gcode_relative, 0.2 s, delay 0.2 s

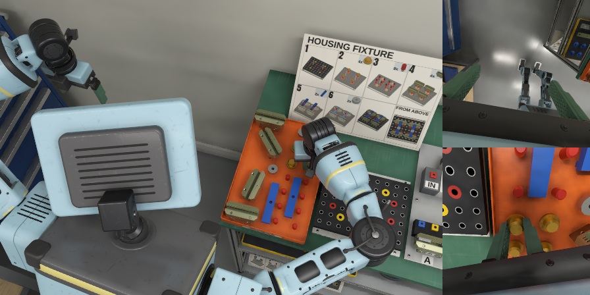R 545 -309 49, 0 0 -100, -32 95 0, 23. L 414 293 361, 0 0 -100, 0 -100 0, 110. Base. Camera -37 -343 1294, 40 22 -89, 35 -93 -8

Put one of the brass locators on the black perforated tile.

T1 G91 G1 X-0.2 Y-18.7 Z12.7 A-0.2 B0.4 C1.5 S0.0
